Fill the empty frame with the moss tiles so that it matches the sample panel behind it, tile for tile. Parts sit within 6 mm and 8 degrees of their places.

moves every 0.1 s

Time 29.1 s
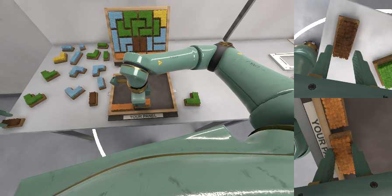C561 R492607301499600500494500600029e562559320 L342613283501600499488501599038e363541216 E486561

R501504499 L500502500
R501505500 L500503500
R501505500 L500503500
R500505500 L500503499
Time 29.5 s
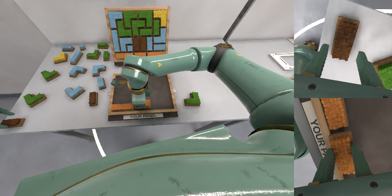C561 R492610300499600500494500600029e563560320 L342615283501600499488501599050e363541217 E486561

R500506500 L500504499
R500505500 L500504500
R500505500 L500504500
R500505500 L500504499
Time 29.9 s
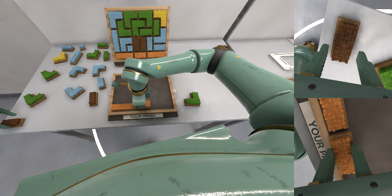C561 R492612301499600500494500600029e563562319 L342617283501600499488501599050e363541217 E486561

R501506499e499498501 L500504499
R501506499 L500504500
R500505500500500500500 L500503500
R500505500 L500503500
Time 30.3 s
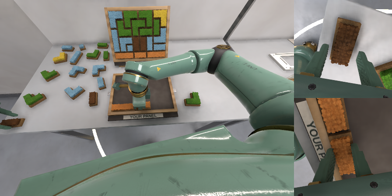C561 R492614300499600500494500600029e563561319 L342618283501600499488501599050e363542217 E486561

R500505499
R499504498
R498503498
R499503498
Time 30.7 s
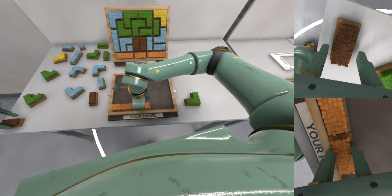C561 R491616300499600500494500600029e562562319 L341619283501600499488501599050e363542218 E486561

hold
R500500499
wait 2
R500500499500500500515 L500500499500500500460
R500500499500500500507 L500500499500500500460
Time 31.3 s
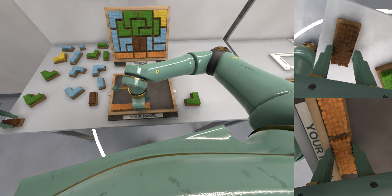C561 R491617300499600500494500600044e562563319 L341619283501600499488501599029e363542218 E486561

L500500500500500500464
hold
R500498500 L501498500
R500491500 L501491500
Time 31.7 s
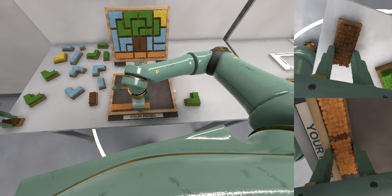C561 R491616300499600500494500600036e562563319 L342618283501600499488501599029e363542218 E486561

R500484500 L501483500
R501482500500501500500 L501474500
R503485502500503500500 L505471500500502500500
R508491507500510500500 L515477502500505500500
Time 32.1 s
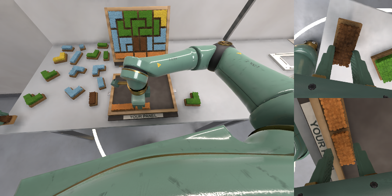C561 R492610300499600500496500600036e562559320 L342609283501600500489500599029e363540215 E486561

R513497514500518500500 L526485505500508500500
R520500522500527500500 L540492508500511500500
R525500527500534500500 L551497511500515499500
R528500530500539500500 L558500512500517499500
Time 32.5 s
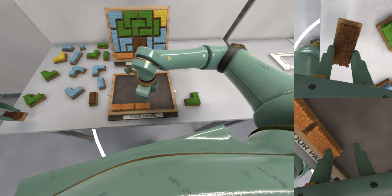C561 R501609310499600500539500592036e572560319 L361605287500600500509500600029e363539214 E486561

R529500532500541500500e531499493 L561500512500518499500
R530500532500541499500e529496493 L561500512499518499500
R530499532501541499500 L561500512499518499500
R529499532501542500500 L562500512500518500500e501502528
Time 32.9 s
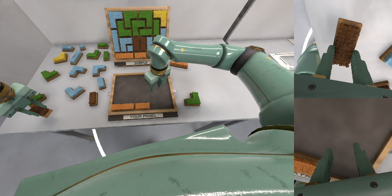C561 R512610322500600500580500559036e584560315 L383605291500600499531501595029e363541222 E486561

R529500532500542500500 L562500512500518500500
R530500532500541500500 L561499512500518499500
R530499532500541499500e517495493 L560500512500518499500
R529499532501541499500e515494494 L560500512500518499500
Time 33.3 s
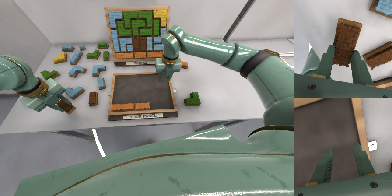C561 R526610338500600500600500494036e593560312 L412605296500600499558501582029e366543238 E486561

R529499532501540500500 L560500512500518499500
R529500532500540500500 L560500512500518499500
R529500532500541500500e508496497 L560499512500518500500
R529500532501541500500 L560499512500518500500
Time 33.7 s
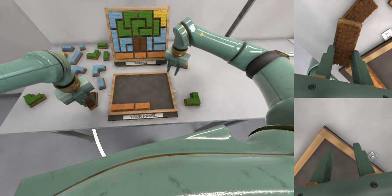C561 R538610351500600500579500438036e597559309 L438605301499600499577501563029e376545259 E486561

R530499532501541499500 L560499512501518499500
R530499531500541499500e502496501 L561500512501518499500
R529499532501541500500e500495502 L560500512500517499500
R529501532501542500500e497497502 L560500512500517499500
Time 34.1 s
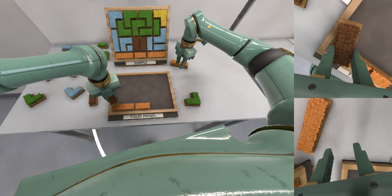C561 R551610365500600500529500404036e598558309 L463605306499600498591501542029e393546279 E486561

R528503531501540500500e495496504 L560499512501518499500
R525506528501536500500e493498505 L561501512501518499500
R521507524501530500500e491500505 L559502512500517499500
R515506516501521499500e493499504 L552503511500516499500
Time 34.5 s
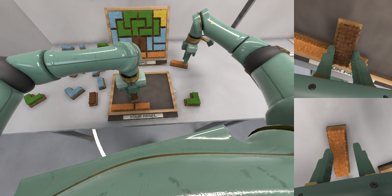C561 R561613376500600500479500402036e595557311 L488606310499600498599501517029e416548291 E486561

R508504509501512499500e496497503 L544503509501514499500
R503501504501505500500 L531503507501509499500
L518502504501505499500
L507501502
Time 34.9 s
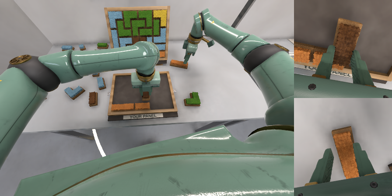C561 R563613378500600500472500404036e594556312 L500607313500600499600500505029e430550294 E486561

hold
hold
hold
R500502498500500500514 L500504500
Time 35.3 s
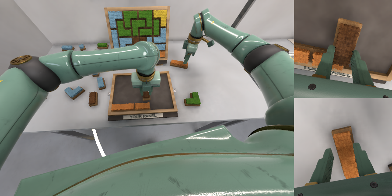C561 R563613378501600501472501404036e594556312 L500607313500600499600500505029e430551294 E486561

R501505497 L499508500500500501500
R501509498 L499512500
R500511499 L500514500
R499510500 L500513499501500500500
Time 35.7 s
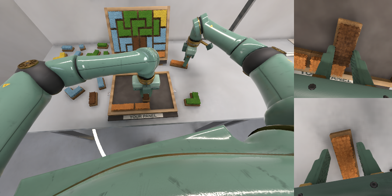C561 R563617377501600500472501404050e594558312 L500613313499600499600501505029e431554293 E486561

R500508500 L500512499
R500504499 L500508498
L500505497
L500503497
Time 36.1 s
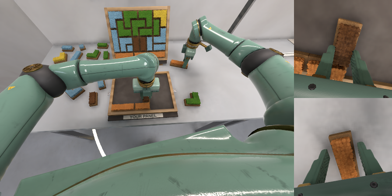C561 R563619377500600500472500404050e594559311 L500616312499600500600501505029e430556293 E486561

L500502498
hold
hold
R500499500499500500460 L500500500500500500515
R500499500499500500460 L500500500500500500507
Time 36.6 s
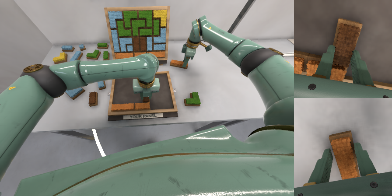C561 R563619377500600500472500404030e593559312 L500617312499600500600501505042e431557293 E486561

R499499500500500500461
L500500499
R500495499 L500495499
R500488499 L500488499
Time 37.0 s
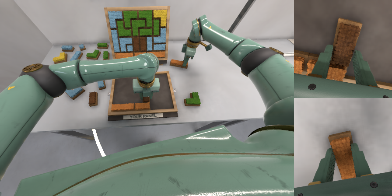C561 R563618377501600500472500404029e593559312 L500615312499600500600501504036e431556293 E486561

R500479499 L499483500e498492502
R501472498500499500500 L498483500
R502473493500494500500 L492487499
R502480485500487500500 L481493499500499500500
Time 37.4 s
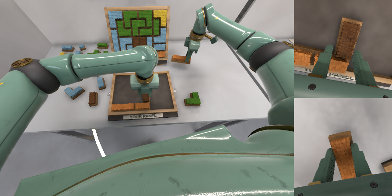C561 R563607375501600501478501402029e596554311 L497609312499600500600501505036e429552293 E486561

R497488478499478500500 L467498498500498500500
R488494473499469500500 L453500498499497500500
R481498471499463500500 L444500498499496500500e450501481
R476499470499461500500 L440500498500496500500e449502476
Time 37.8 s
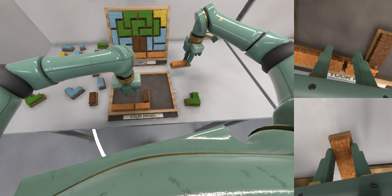C561 R558606364501600500524500403029e603552308 L477609312500600500600500509036e412552289 E486561

R475500470499459500500 L437500497500496500500e449501472
R475500470500458500500 L437500497499496500500e452500469
R475500470499458501500 L436501498499496501500e455500466
R475499470499459501500 L437503498500496501500
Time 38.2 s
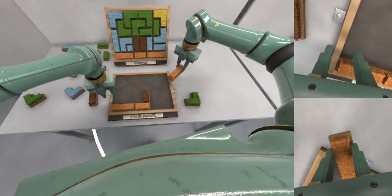C561 R547605352501600500576500435029e605551307 L451609312500600500599500515036e391552276 E486561

R476499469499459500500 L440505498500496501500
R477499469500459500500 L447507498499496500500
R478500469500459500500 L459507498499497500500
R478500469499458500500 L473506499500498501500
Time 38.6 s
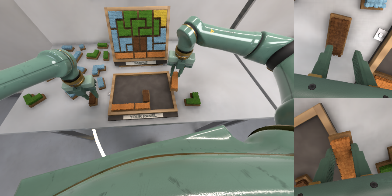C561 R538605339501600501599499490029e604549308 L431612311501600499598499520036e379552262 E486561

R478500469499459500500 L486504499
R478500469499459501500
R479499469499460501500
R479499468499459500500
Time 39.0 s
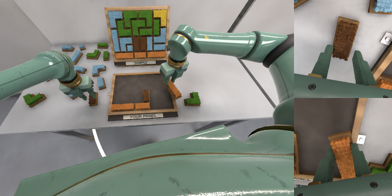C561 R529605328500600500591500542029e600548311 L428613311500600499598500521036e377553260 E486561

R479499468500459500500
R479499468500458500500
R479500468499458500500
R479501468499459500500
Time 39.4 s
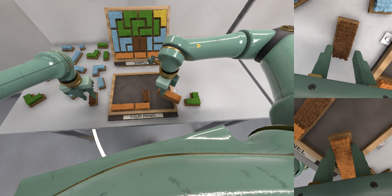C561 R519605313501600500543499590029e592546315 L429613311500600499598500521036e377553260 E486561

R481503470499462500500
R483504474499466500500
R487504480499474501500
R491503487500483501500
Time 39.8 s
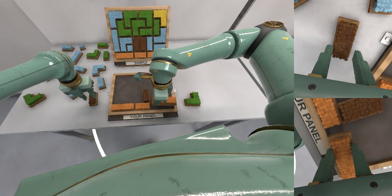C561 R513607303501600500499500600029e584545319 L429613311500600499598500521036e378553260 E486561

R496502492500491500500
hold
hold
hold
R500501500 L500500500500500500514
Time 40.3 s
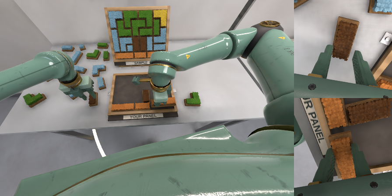C561 R512607301501600500494500600029e582545319 L429613311500600499598500521036e378553260 E486561

R499503500 L499502500
R499505500 L500503500
R500506500 L500503499
R500506500 L501503499
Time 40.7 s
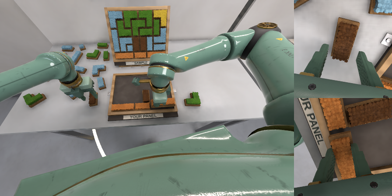C561 R512609302501600500494500600029e581546319 L428614311500600499598500521050e378553260 E486561

R500505500 L500504499
R500505499 L500504500
R500505499 L500504500
R500505499 L500504499
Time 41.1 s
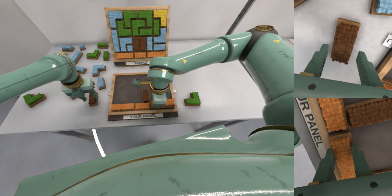C561 R512612302501600500494500600029e581548319 L428616311500600499598500521050e378554260 E486561

R501505500 L500504499
R501504500 L500504499
R500503500 L501505500
R500503499
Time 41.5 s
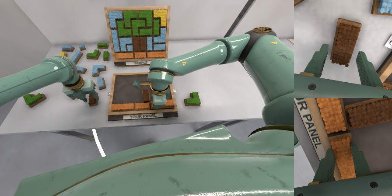C561 R512614302501600500494500600029e581549319 L428618311500600499598500521050e378555260 E486561

R500503499 L500501500
R500503499
R500504500
R500503499
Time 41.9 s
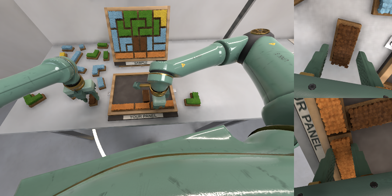C561 R512616302501600500494500600029e581550319 L428618311500600499598500521050e378556260 E486561

R500502498 L500500499
R501502498
R501502499
R500501499
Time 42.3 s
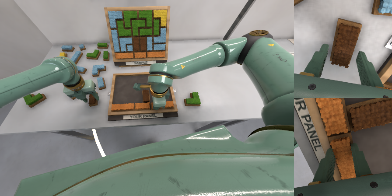C561 R512617301501600500494500600029e581550319 L428619311500600499598500521050e378556260 E486561

hold
hold
R500500499500499500514 L500499500500500500460
R500500499500499500507 L500499500500500500460
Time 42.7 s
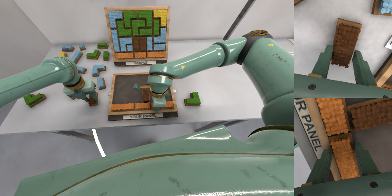C561 R512617301501600500493500600043e581550319 L428618311500600499598500521029e378556260 E486561

R500500500500500500500 L500499500500500500464
hold
hold
R501494499 L500495499
R500486499 L500488499
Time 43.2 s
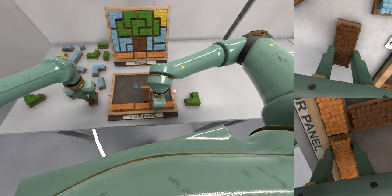C561 R512616301501600500494500600036e581550319 L428618311500600499598500521029e378555260 E486561

R501482500 L501479500
R502482500500501500500 L503471500
R509486501500504500500 L510473500500501500500
R519490503500509500500 L521480500500502500500
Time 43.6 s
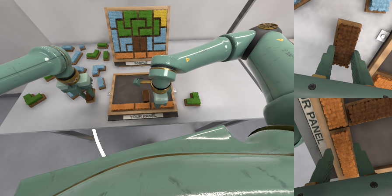C561 R513609301501600500496500600036e583546319 L430608311500600500598500520029e378550261 E486561

R533493505500515500500 L536489501500503500500
R546492507500520500500 L550495502500504500500
R554490509500523500500 L560498502500504500500e534503536
R557488511500525500500 L564499501500505500500
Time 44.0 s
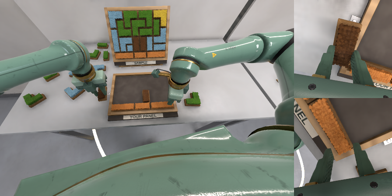C561 R531606304500600500523500597036e603544309 L449605312499600499599501515029e388549274 E486561

R559486511500526500500 L566500501500505499500
R558486509500526499500 L565502502500505499500
R559485506500526499500 L561503502500504499500
R560484502500525499500 L555504501501504499500e546506521
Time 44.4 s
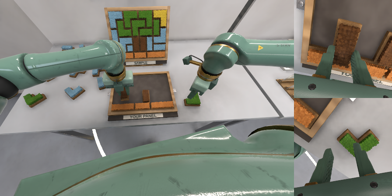C561 R555600308500600500558500582036e625539287 L476606312499600498600501508029e408549288 E486561

R560484496500525499500 L542504500501503499500e536508513
R558485491500525500500 L526503500501502499500
R558486487500526500500 L513502501
R559487485499526499500 L505501500500501500500
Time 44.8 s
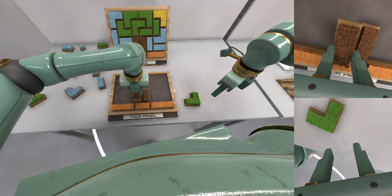C561 R580594305499600500584500555036e636536258 L489608313500600499600500505029e419551292 E486561

R555488485499525499500e505500441
R548491487500522499500e500502452
R536493491500516499500
R524495494500510499500
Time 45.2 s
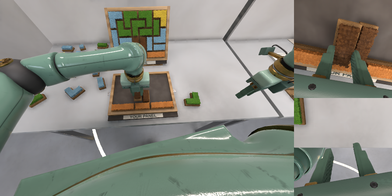C561 R600590300500600500597500526036e637536237 L489608313499600499600501504029e420551292 E486561

R512497497500506499500
R505499499
hold
hold
